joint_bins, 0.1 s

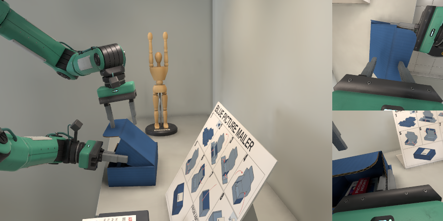R joints 38 11 -98 83 -44 -84 108, 558 35 856, 99 -3 -16, -3 -100 -1, 2. L joints 44 30 -60 104 46 -96 -33, 553 128 940, 14 0 -99, -99 4 -14, 60. Torso joints 779. Base. Camera 686 -1003 1266, 0 97 -25, 100 -1 -3

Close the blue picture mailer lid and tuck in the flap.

128 128 128 128 128 128 128 0 128 127 128 123 128 130 126 138 128 128 128 128
